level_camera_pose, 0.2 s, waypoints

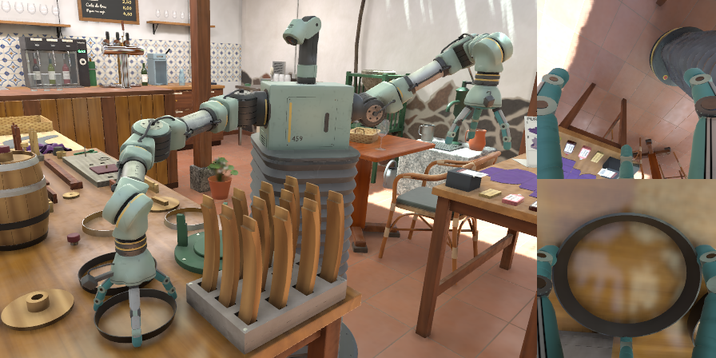R -261 530 724, 0 100 0, -31 0 95, 142, tips 0 -88 143, 77 45 142, -78 44 142. L 587 213 1111, 0 100 0, -98 0 -19, 142, tips 0 82 147, 71 -41 147, -71 -41 147. Base. Camera 545, 1 30 95, 100 -3 0
R435633431500600500469500595142t500500500i500500500m500500500 L647553528500600500402500481142t500500500i500500500m500500500 B500500500

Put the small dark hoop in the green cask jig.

R435621431t500518506i476486509m523487509
